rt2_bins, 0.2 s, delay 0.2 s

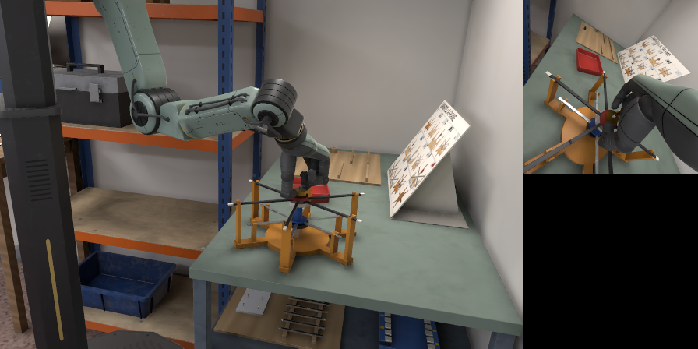R 394 -384 115, 4 1 -100, 93 37 4, 19, tips 23 30 129, 23 82 130, 8 53 89, -14 48 79. Base. Camera -128 -1138 470, 46 83 -32, 88 -48 3

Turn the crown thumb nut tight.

0 128 127 128 128 128 126 249 128 134 128 129 123 128 128 128 128 128 128 128 128 128 128
